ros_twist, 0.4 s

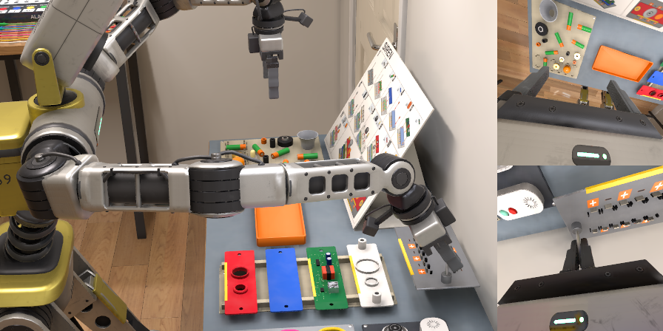R 716 -294 99, 54 -5 -84, 5 100 -2, 6. L 465 252 228, 0 0 -100, 0 -100 0, 110. Base. Camera 306 -1413 912, 5 88 -47, 100 -8 -5

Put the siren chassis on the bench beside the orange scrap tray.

right_twist: {linear: {x: 0.000, y: 0.001, z: 0.008}, angular: {x: 0.03, y: 0.00, z: 0.00}}
right_gripper: {position: 0.000}
left_twist: {linear: {x: 0.000, y: 0.000, z: 0.000}, angular: {x: 0.00, y: 0.00, z: 0.00}}
left_gripper: {position: 0.110}
cmd_vel: {linear: {x: 0.000, y: 0.000}, angular: {z: 0.000}}
